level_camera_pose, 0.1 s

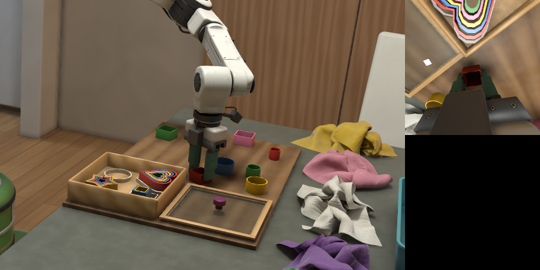R 62 605 1521, 0 100 0, -74 0 68, 39. Base. Camera 643, 3 32 95, 99 -11 0
R515651630500600500426500568039 B500500500

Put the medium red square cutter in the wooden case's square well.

R515649630500600500426500568036
